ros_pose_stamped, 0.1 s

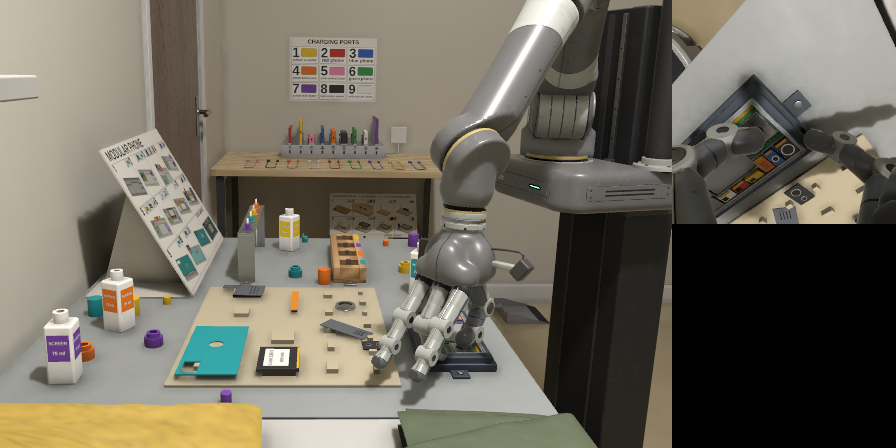R 499 422 23, 6 4 -100, 86 51 7, 37, tips 0 -31 155, 30 125 157, 0 30 160, -30 122 159. Camera 914 1213 407, -29 -93 -23, -96 29 2
pose: {position: {x: 0.4988, y: 0.4216, z: 0.0229}, orientation: {x: 0.494, y: 0.869, z: 0.029, w: 0.016}}
gripper: {position: 0.0368}
thumb: {thumb_x: 0.0000, thumb_y: -0.0306, thumb_z: 0.1551}
index: {index_x: 0.0303, index_y: 0.1245, index_z: 0.1569}
middle: {middle_x: 0.0000, middle_y: 0.0296, middle_z: 0.1603}
ring: {ring_x: -0.0303, ring_y: 0.1222, ring_z: 0.1593}

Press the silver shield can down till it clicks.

pose: {position: {x: 0.5002, y: 0.4230, z: 0.0307}, orientation: {x: 0.495, y: 0.868, z: 0.038, w: 0.022}}
gripper: {position: 0.0395}
thumb: {thumb_x: 0.0000, thumb_y: -0.0336, thumb_z: 0.1621}
index: {index_x: 0.0303, index_y: 0.1248, index_z: 0.1566}
middle: {middle_x: 0.0000, middle_y: 0.0299, middle_z: 0.1602}
ring: {ring_x: -0.0303, ring_y: 0.1254, ring_z: 0.1561}
